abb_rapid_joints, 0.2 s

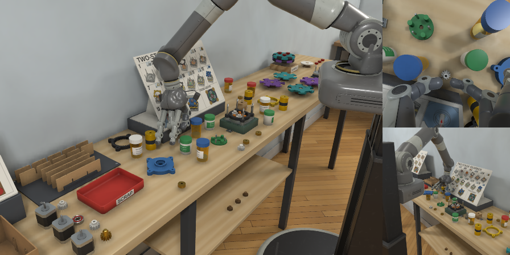R joints -11 60 -5 81 -7 60 -98, 632 90 50, -20 2 -98, 11 99 0, 14, tips 0 -20 158, 30 125 157, 0 18 160, -30 124 157. Torso joints 891. Base. Camera 221 1211 647, 28 -85 -44, -95 -32 1
MoveAbsJ [-10.9,59.7,-5.0,80.9,-6.8,60.2,-98.3], vmax, fine, tool0;
g_MoveTo 14.2;
Set_thumb [0.0,-19.8,157.9];
Set_index [30.3,124.6,156.6];
Set_middle [0.0,17.7,160.5];
Set_ring [-30.3,124.4,157.2];
Set_torso [891.4];
Set_base [0.0,0.0,0.0];

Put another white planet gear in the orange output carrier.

MoveAbsJ [-10.9,60.2,-4.9,80.7,-6.6,59.6,-98.1], vmax, fine, tool0;
g_MoveTo 14.4;
Set_thumb [0.0,-20.0,157.9];
Set_index [30.3,124.4,156.9];
Set_middle [0.0,17.4,160.4];
Set_ring [-30.3,124.3,157.3];
